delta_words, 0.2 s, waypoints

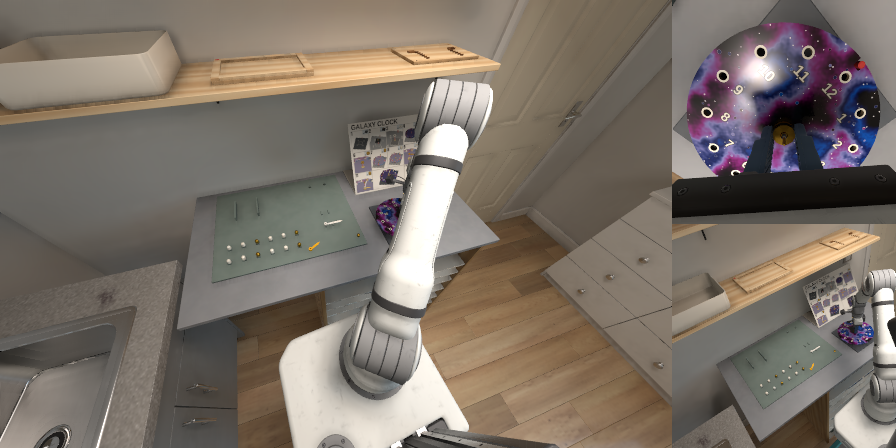R 271 657 606, 0 100 1, 39 -1 92, 23. Base. Head -21 50. Camera 705, 0 76 65, 100 0 0

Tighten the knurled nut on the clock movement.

R down 1 cw 29 close 23 B500500500
